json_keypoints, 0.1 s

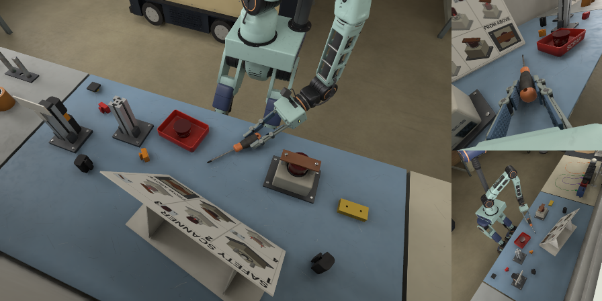R 408 124 830, 70 -58 -42, -64 -77 -1, 32. Base. Camera 922 234 1573, -49 -20 -84, -37 93 0
{"arm": {"points": [324.8, 192.8, 881.0, 425.2, 143.7, 830.1, 391.7, 103.4, 829.8]}, "base": [0.0, 0.0, 0.000]}

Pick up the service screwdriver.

{"arm": {"points": [325.4, 196.2, 914.5, 414.6, 135.5, 861.1, 401.5, 119.8, 861.0]}}
